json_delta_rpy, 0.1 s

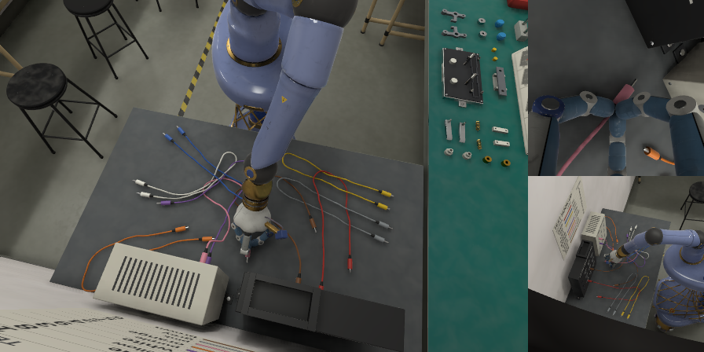R 596 110 18, 53 0 -85, 40 -88 25, 2, tips 0 -11 132, 8 4 130, -6 6 133. Base. Camera 727 165 809, -39 -7 -92, -22 98 2

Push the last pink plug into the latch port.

{"arm": {"position": {"x": 0.0, "y": 0.1, "z": 8.8}, "rotation": {"roll": -0.2, "pitch": 0.1, "yaw": 0.0}, "grip": 0.00, "thumb": {"thumb_x": 0.0, "thumb_y": 3.3, "thumb_z": -2.3}, "index": {"index_x": -3.0, "index_y": -1.8, "index_z": -2.4}, "middle": {"middle_x": 3.0, "middle_y": -1.5, "middle_z": -2.8}}}
